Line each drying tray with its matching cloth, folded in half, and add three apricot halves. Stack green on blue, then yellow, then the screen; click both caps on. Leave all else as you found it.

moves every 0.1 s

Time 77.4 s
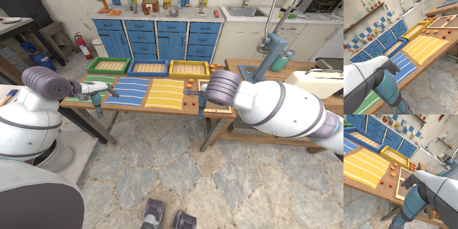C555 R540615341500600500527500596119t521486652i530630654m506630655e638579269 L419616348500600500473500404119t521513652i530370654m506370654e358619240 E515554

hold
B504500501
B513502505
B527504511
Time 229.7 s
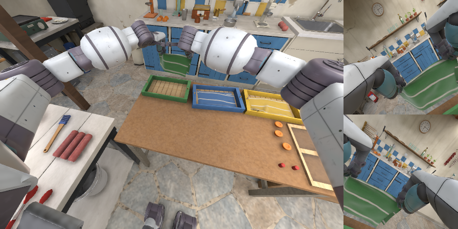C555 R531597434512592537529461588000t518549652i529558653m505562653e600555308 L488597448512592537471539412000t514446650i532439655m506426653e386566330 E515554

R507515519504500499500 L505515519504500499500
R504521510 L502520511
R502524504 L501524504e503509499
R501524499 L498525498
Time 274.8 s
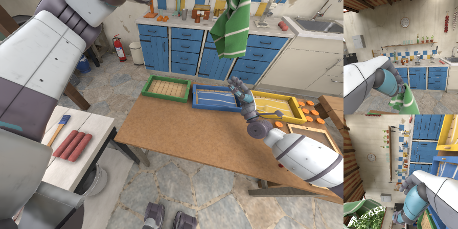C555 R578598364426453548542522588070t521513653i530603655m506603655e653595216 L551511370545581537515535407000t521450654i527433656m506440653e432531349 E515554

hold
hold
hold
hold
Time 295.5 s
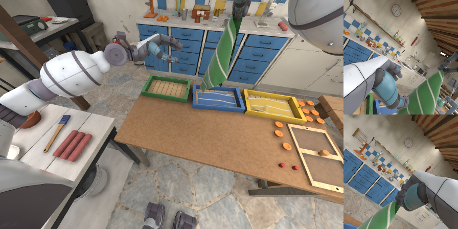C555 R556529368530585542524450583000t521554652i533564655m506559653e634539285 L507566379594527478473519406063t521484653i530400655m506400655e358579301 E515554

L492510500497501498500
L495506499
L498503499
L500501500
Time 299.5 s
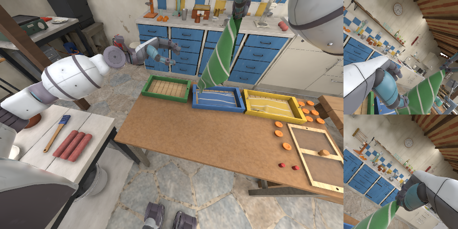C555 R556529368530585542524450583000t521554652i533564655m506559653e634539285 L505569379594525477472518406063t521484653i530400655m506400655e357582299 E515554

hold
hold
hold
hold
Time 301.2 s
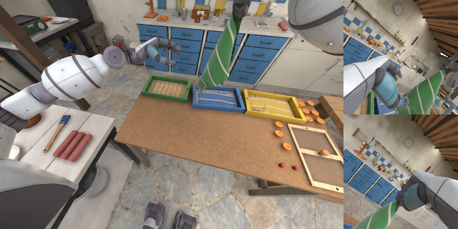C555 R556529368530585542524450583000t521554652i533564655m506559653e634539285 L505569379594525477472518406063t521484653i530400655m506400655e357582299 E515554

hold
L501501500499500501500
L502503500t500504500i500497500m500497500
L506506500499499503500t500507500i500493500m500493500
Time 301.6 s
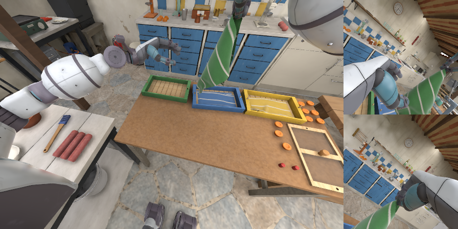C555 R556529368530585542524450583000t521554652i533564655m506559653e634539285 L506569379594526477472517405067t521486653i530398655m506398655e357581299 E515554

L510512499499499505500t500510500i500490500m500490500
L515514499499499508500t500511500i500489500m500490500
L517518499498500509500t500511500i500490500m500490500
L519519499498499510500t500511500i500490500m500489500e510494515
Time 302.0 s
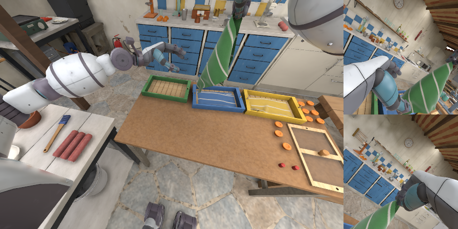C555 R556529368530585542524450583000t521554652i533564655m506559653e634539285 L511576379591535477471512405094t521499653i530384655m506385655e359577303 E515554

L519521499498499510500t500510500i500491500m500490500e512499514
L518519499499499510500e514502514
L518520500499499510500e516507514
L518519500499499510500
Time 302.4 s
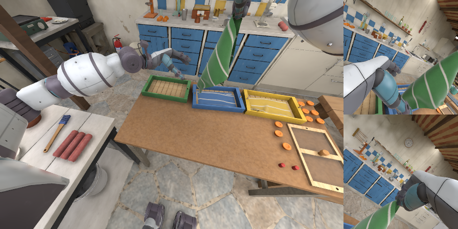C555 R556529368530585542524450583000t521554652i533564655m506559653e634539285 L519585379586546478472506404110t521508653i530377655m506377655e364578309 E515554

L519519500498499510500
L519519499498499510500
L520518498499499509500
L519516498500499508500
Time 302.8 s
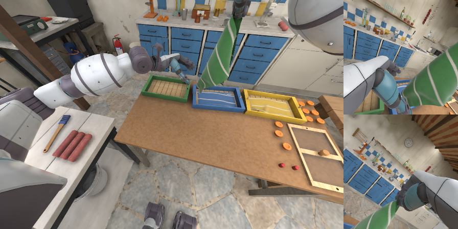C555 R556529368530585542524450583000t521554652i533564655m506559653e634539285 L526592378580556478472501404110t521508653i530377655m506377655e372582314 E515554

L520514497501500507500
L520512497501500507500
L520511497501500507500
L520511496502500506500
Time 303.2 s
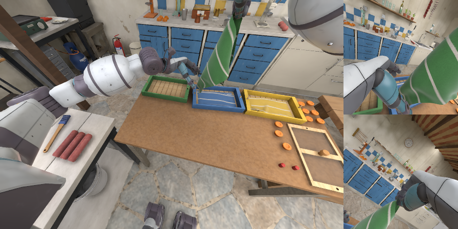C555 R556529368530585542524450583000t521554652i533564655m506559653e634539285 L534598377574564478473499404110t521508653i530377655m506377655e380585319 E515554

L520511496502500506500e519504511
L520511496502500506500e519503511
R500500500 L519509497502500505500
L517510496501500505500
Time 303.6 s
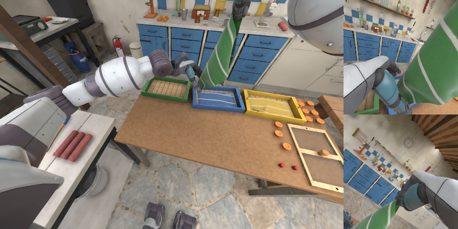C555 R556529368530585542524450583000t521554652i533564655m506559653e634539285 L541603376569569480472500404110t521508653i530377655m506377655e388587323 E515554

L514508497501500504500
L510504498501500503500
L505503499
hold
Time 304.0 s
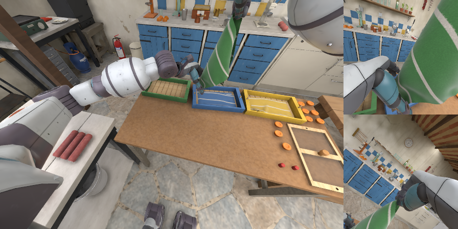C555 R556529368530585542524450583000t521554652i533564655m506559653e634539285 L545604375567572481473499404110t521508653i530377655m506377655e392589325 E515554

hold
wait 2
Lt501496500i500502500m500503500
Lt501495500i500504500m500505500
Lt500495500
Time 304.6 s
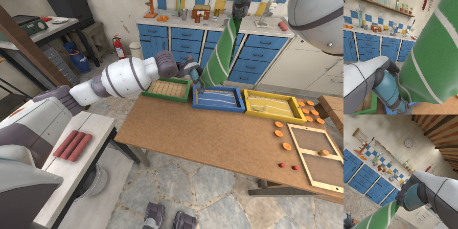C555 R556529368530585542524450583000t521554652i533564655m506559653e634539285 L545604375567572481473500404102t522503653i530380655m506380655e393589325 E515554

Lt500495500i500503500m500505500
Lt500495500i500503500m500505500
Lt500495500i500503500m500505500
Lt500496500i500503500m500505500
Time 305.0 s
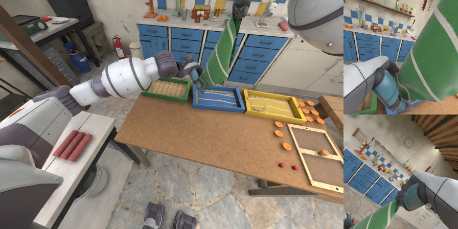C555 R556529368530585542524450583000t521554652i533564655m506559653e634539285 L545604375567572481473500404091t522497653i530384655m506386655e393589325 E515554

Lt500496500i500503500m500505500
Lt500496500i500503500m500505500
Lt500496500i500503500m500505500
Lt500496500i500503500m500505500
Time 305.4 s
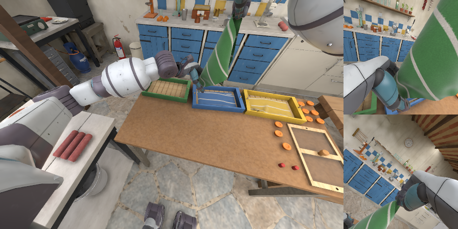C555 R556529368530585542524450583000t521554652i533564655m506559653e634539285 L545604375567572481473500404082t522492653i530388655m506393655e393589325 E515554

Lt500496500i500503500m500505500
Lt500496500i500503500m500505500
Lt500496500i500503500m500505500
Lt500496500i500503500m500505500
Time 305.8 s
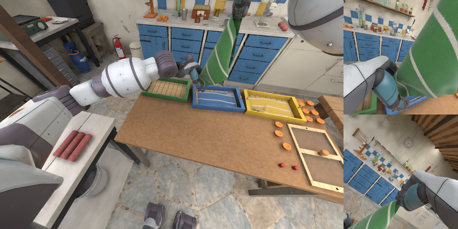C555 R556529368530585542524450583000t521554652i533564655m506559653e634539285 L545604375567572481473500404072t522488653i530392655m506399655e393589325 E515554

Lt500496500i500503500m500505500
Lt500496500i500503500m500505500
Lt500496500i500503500m500505500
Lt500496500i500504500m500505500
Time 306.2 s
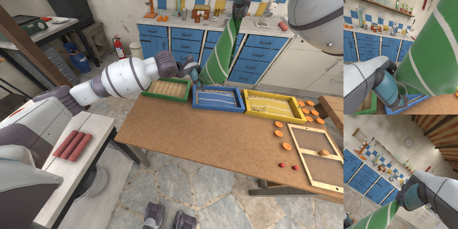C555 R556529368530585542524450583000t521554652i533564655m506559653e634539285 L545604375567572481473500404062t522483653i530395655m506406655e393589325 E515554

Lt500496500m500505500
Lt500496500i500504500m500505500
Lt500496500i500504500m500505500
Lt500496500i500504500m500505500
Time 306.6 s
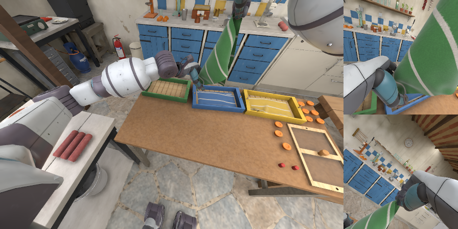C555 R556529368530585542524450583000t521554652i533564655m506559653e634539285 L545604375567572481473500404051t522478653i529400655m506412655e393589325 E515554

Lt500496500i500505500m500506500
Lt500496500i500505500m500506500
Lt500496500i500506500m500506500
Lt500496500i500506500m500506500
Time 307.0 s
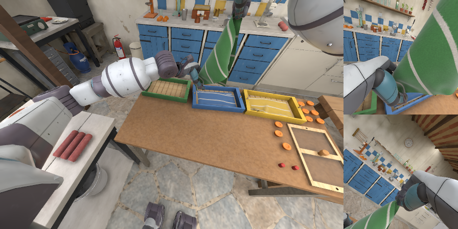C555 R556529368530585542524450583000t521554652i533564655m506559653e634539285 L545604375567572481473500404040t522474653i529407655m506420655e393589325 E515554

Lt500496500i500506500m500506500
Lt500496500i500506500m500506500
Lt500495500i500507500m500506500
Lt500495500i500507500m500506500
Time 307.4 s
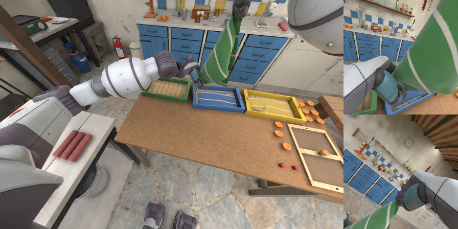C555 R556529368530585542524450583000t521554652i533564655m506559653e634539285 L545604375567572481473500404026t522468653i529415655m506427655e393589325 E515554

Lt500495500i500507500m500506500
Lt500495500i500507500m500506500
Lt499495500i501507500m500506500
Lt499494500i501507500m500506500
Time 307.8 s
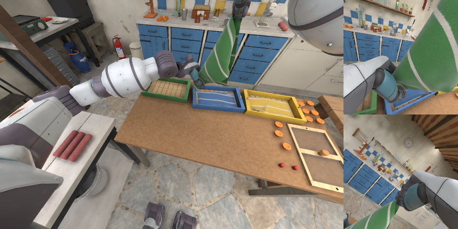C555 R556529368530585542524450583000t521554652i533564655m506559653e634539285 L545604375567572481473500404012t521462654i530424655m506435655e393589325 E515554

Lt500494500i500507500m500506500
Lt500494499i500507499m500504499
Lt500494499i500507499
Lt500495500i500506500
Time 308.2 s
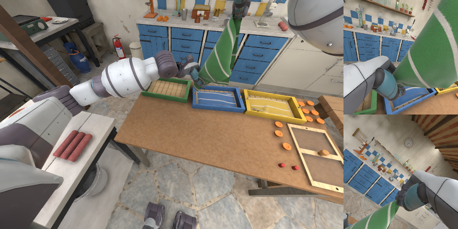C555 R556529368530585542524450583000t521554652i533564655m506559653e634539285 L545604375567572481473500404000t521455653i530433655m506440654e393589325 E515554

Li500505500
Lt500496500i500506499
Lt500495500
Lt500494500
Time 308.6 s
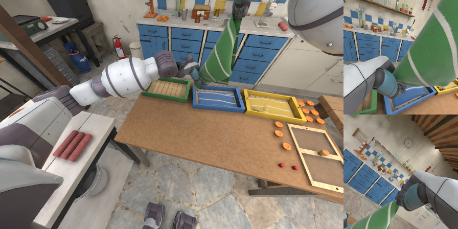C555 R556529368530585542524450583000t521554652i533564655m506559653e634539285 L545604375567572481473500404000t521453654i530436655m506440654e393589325 E515554

Lt500497499i499502499
Lt501486495i499510496m500504498
Lt503476490i499517493m500507496
Lt504469487i499522491m501509495
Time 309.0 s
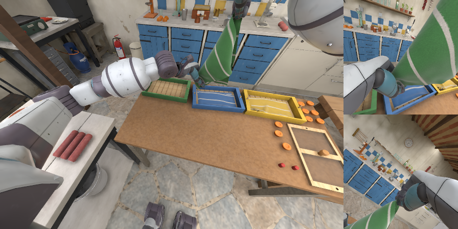C555 R556529368530585542524450583000t521554652i533564655m506559653e634539285 L545604375567572481473500404000t521450653i531437655m506442653e393589325 E515554

Lt504471488i498521491
L501500500
L502500500
L503500499
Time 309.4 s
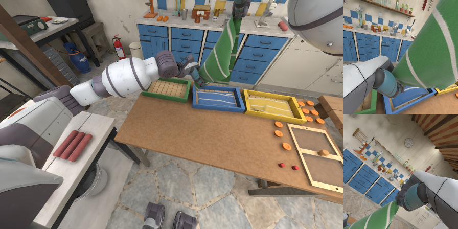C555 R556529368530585542524450583000t521554652i533564655m506559653e634539285 L545604375567572481472500404000t519449653i529437655m507443653e393589325 E515554

L503499499
L503499499
L503499499
L503500499
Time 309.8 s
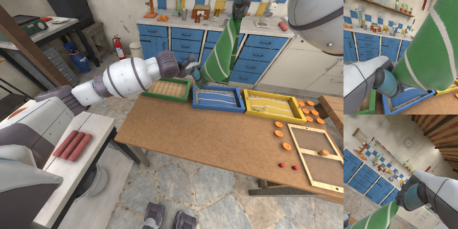C555 R556529368530585542524450583000t521554652i533564655m506559653e634539285 L547604374567572481472500404000t519449653i529437655m507443653e394589326 E515554

L503500499501500500500
hold
hold
L500500500
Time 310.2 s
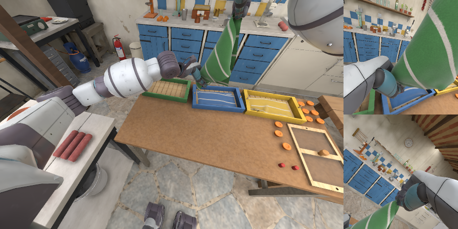C555 R556529368530585542524450583000t521554652i533564655m506559653e634539285 L547604374567572481472500404000t519449653i529437655m507443653e395590326 E515554

hold
hold
hold
hold
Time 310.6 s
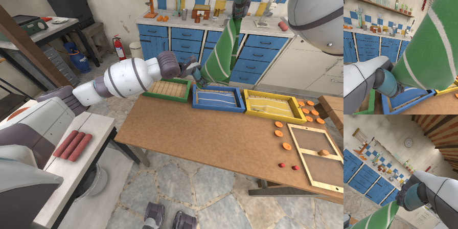C555 R556529368530585542524450583000t521554652i533564655m506559653e634539285 L547604374567572481472500404000t519449653i529437655m507443653e395590326 E515554

hold
hold
hold
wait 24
R500501499 L499500500
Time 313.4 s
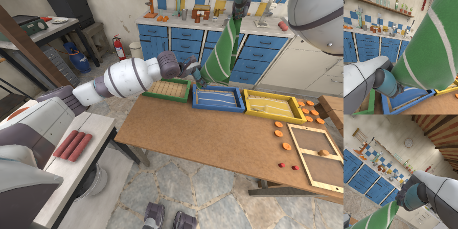C555 R556529368530585542524450583000t521554652i533564655m506559653e634539285 L547604374567572481472500404000t519449653i529437655m507443653e395590326 E515554

R499502498 L497499500500501501500
R498505496499500502500 L490495501501502503500
R497508493497500503500 L483492501502502505500
R496511490496500504500 L477489501502503506500
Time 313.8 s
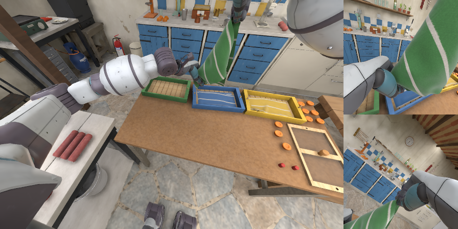C555 R555532366528587540525453585000t521554652i533564655m506559653e634540285 L542602374563575481470501404000t519449653i529437655m507443653e392587326 E515554

R495512488496500504500e502505498 L473487501503504508500e481475501
R495514486496500505500e505498495 L470485502503505509500
R495514486496500505500e508491492 L469486502503505509500
R495514486495500505500e509487491 L470486501503505509500
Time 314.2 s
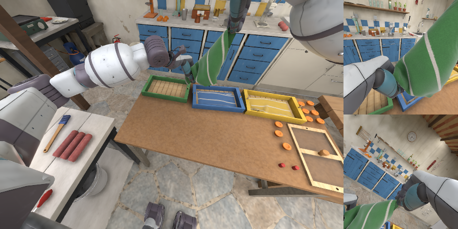C555 R553538361522591536528459587000t521554652i533564655m506559654e636540283 L530597375553583481465501407000t519449653i529437655m507443653e384577326 E515554

R495514486495500505500e510485490 L470485502503505509500
R495516486495500506500e509486490 L470486501503505509500
R495515487495500506500e509487490 L470486502503505509500
R495515487495499506500e506495492 L470486502503505509500
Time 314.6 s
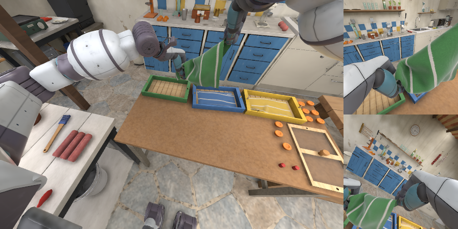C555 R550544355515594530530467589000t521554652i533564655m506559654e639535279 L518592376541589482458501409000t519449653i529437655m507442653e377569324 E515554

R495514487495499505500e504502495 L470486502503505509500
R495518486495500505500e504501495 L471489500503505508500
R493519486495501505500e504494495 L473491500504505508500
R491521485495501505500e502498497 L476494498504505507500
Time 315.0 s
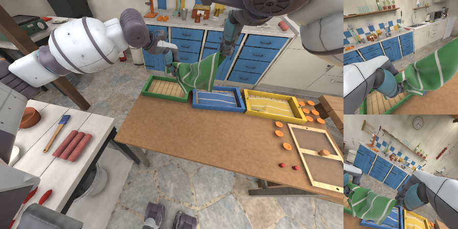C555 R547551349508597524533474591000t521554652i533564655m506559654e641534277 L506587376530594485452501412000t519449653i529437655m507442653e371562321 E515554

R490523485494502505500e500496499 L478496497505504506500
R489527484494502504500e500496500 L479500496505504505500
R489526484494502504500e499498501 L479500497505504505500
R489528484494502504500e498508503 L480501496505505506500
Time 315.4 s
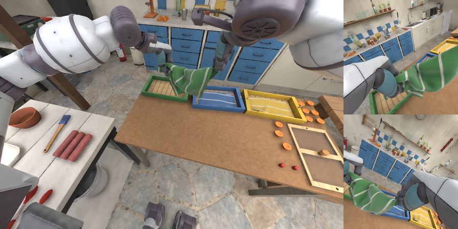C555 R543562342503599516536484592000t521554652i533564655m506559654e641533277 L497587375523597490447504415000t519449653i529437655m507442653e366559317 E515554

R489527484494502504500e497502503 L480501496505505506500
R489528484495502504500e497496502 L481501496505505505500
R489527484495503504500e498501503 L480501496505504505500
R488527484494503505500e498511504 L480500495505504505500
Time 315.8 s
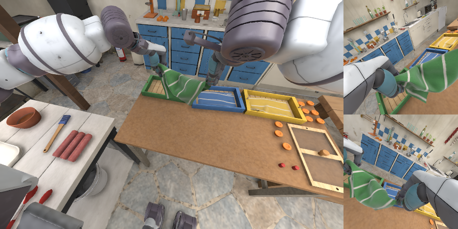C555 R538573335498600510540492591000t521554652i533564655m506559654e640534278 L489588374515599497442506419000t519449653i529437655m507442653e360557312 E515554

R489527484494502505500e496515504 L480500495505504505500
R489527485494502504500 L481501496505505505500
R490527485495502504500 L481501497505504505500
R491524486495502503500 L483501497505504504500
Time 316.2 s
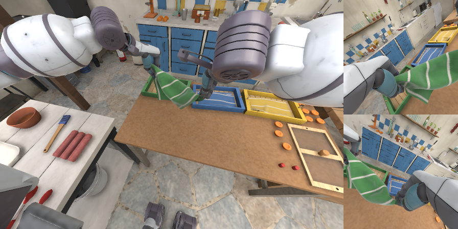C555 R534584329492600503543501590000t521554652i533564655m506559654e639541280 L480588372508600503437508423000t519449653i529437655m507442653e355554307 E515554

R492519489496502503500 L486500497504503503500
R495512493 L491500497502502502500
R497507496 L495500499501501502500
R500502499499500500500 L499501500
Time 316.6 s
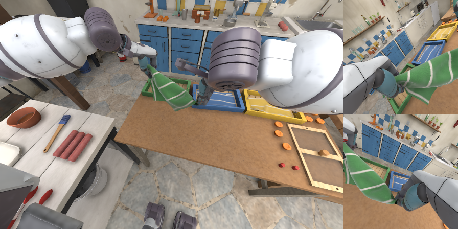C555 R532588326490600500544504590000t521554652i533564655m506559654e638545280 L477588372506600507435509425000t519449653i529437655m507442653e352553304 E515554

R500501500
hold
hold
hold
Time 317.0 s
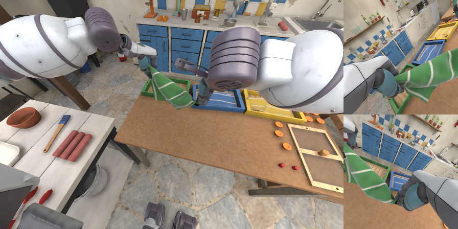C555 R532588326490600499544505590000t521554652i533564655m506559654e638545280 L477588372505600506434508425000t519449653i529437655m507442653e352553304 E515554

hold
hold
hold
hold
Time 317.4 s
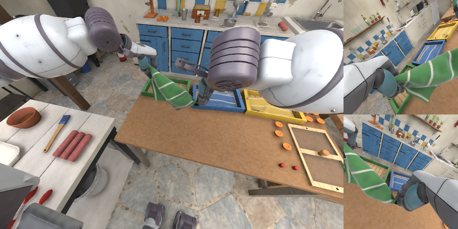C555 R532588326490600499544505590000t521554652i533564655m506559654e638545280 L477588372505600506435508425000t519449653i529437655m507442653e352553304 E515554

hold
hold
hold
hold
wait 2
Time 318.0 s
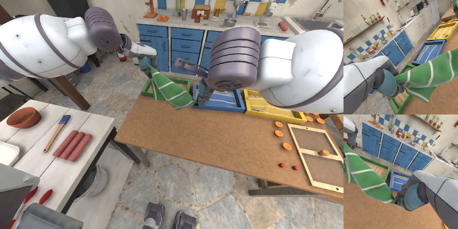C555 R532588326490600499544505590000t521554652i533564655m506559654e638545281 L477588372505600506435508425000t519449653i529437655m507442653e352553304 E515554

hold
hold
R500501499499500500500 L499501500499500501500
R501502498498500500500e501496499 L498502501498500501500
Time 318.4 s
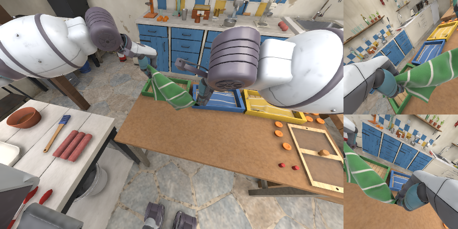C555 R532588326490600498544506590000t521554652i533564656m506559654e638545281 L477588372505600506434507425000t519449653i529437655m507442653e352553304 E515554

R501503498497500500500e501492499 L497503501497500502500
R502502498496500500500e501488499 L496503502497500503500
R501502498496500500500e500487500 L496503502497500503500
R502503497496500499500e501488500 L496503502496500503500
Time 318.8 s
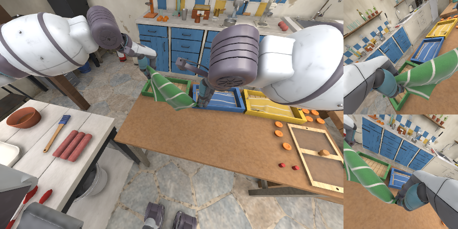C555 R532589325491599493544510589000t521555652i533564656m506559654e638541280 L475590372502600501434502425000t519449653i529437655m507442653e353553305 E515554

R501503497496500499500e499492501 L496502502496500503500
R501503497496500499500 L496503502496500504500
R501504498496499500500 L496503502497500503500
R502504498496499500500 L496503501497500503500
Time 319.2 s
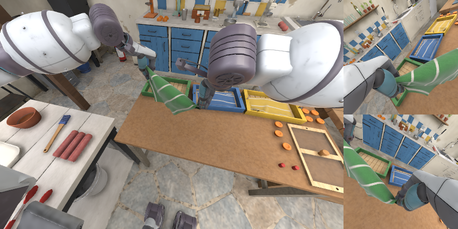C555 R533591324491599488543514589000t521555652i533564656m506559654e638539280 L473591373497600496434495425000t519449653i529437655m507442653e355553307 E515554

R502503498496500500500 L497503501497500503500
R501502498 L498502501
R500501499498500500500 L498502501499500501500
hold
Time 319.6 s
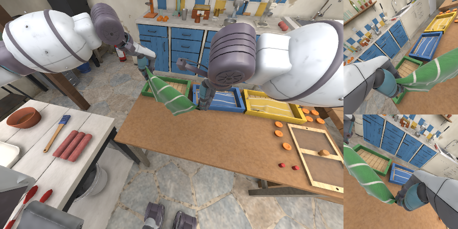C555 R533592323492598485543518588000t521555652i533564656m506559654e638540280 L472592373495600494435492425000t519449653i529437655m507442653e355553308 E515554

hold
hold
hold
hold
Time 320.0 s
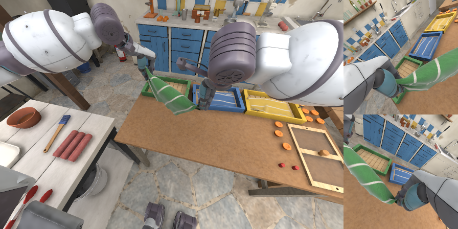C555 R533591323492598484543518588000t521555652i533564656m506559654e638540280 L472592373495600494435492425000t519449653i529437655m507442653e355553308 E515554

hold
hold
hold
hold
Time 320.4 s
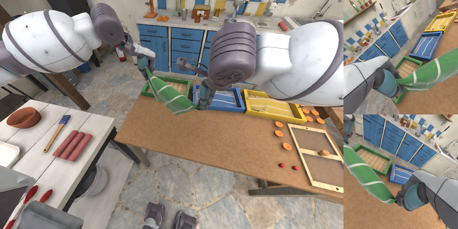C555 R533591323492598484543518588000t521555652i533564656m506559654e638540280 L472592373495600494435492425000t519449653i529437655m507442653e355553308 E515554

hold
hold
hold
hold
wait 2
